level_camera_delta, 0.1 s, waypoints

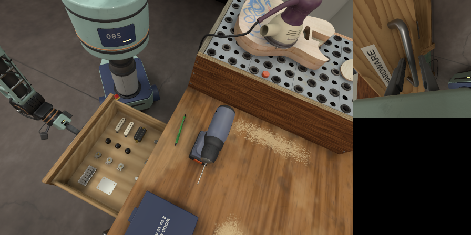R -316 784 267, 69 64 -32, -59 76 27, 27. Camera 814, 10 90 43, 99 -11 0

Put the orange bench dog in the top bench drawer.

R476476510500500501500
